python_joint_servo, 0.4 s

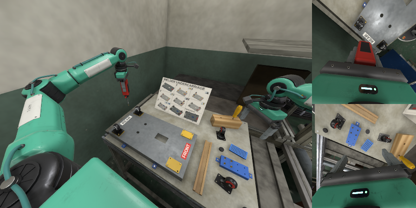R joints 102 35 -96 88 -80 91 -72, 638 -181 263, 0 -1 -100, 82 58 0, 110. L joints 97 72 -82 88 91 -105 -42, 556 541 306, 1 1 -100, -85 -52 -1, 42. Torso joints 611. Base. Camera 121 39 640, 69 41 -60, 51 -86 0
right.servo_j([1.779, 0.603, -1.683, 1.542, -1.404, 1.592, -1.254])
right.gripper.move(0.110)
left.servo_j([1.692, 1.262, -1.424, 1.542, 1.590, -1.829, -0.738])
left.gripper.move(0.042)
torso.move(0.611)
base.move(0.000, 0.000, 0.000)

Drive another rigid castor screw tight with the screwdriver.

right.servo_j([1.780, 0.603, -1.683, 1.540, -1.405, 1.592, -1.255])
left.servo_j([1.674, 1.477, -1.376, 1.811, 1.649, -1.859, -0.692])
left.gripper.move(0.032)
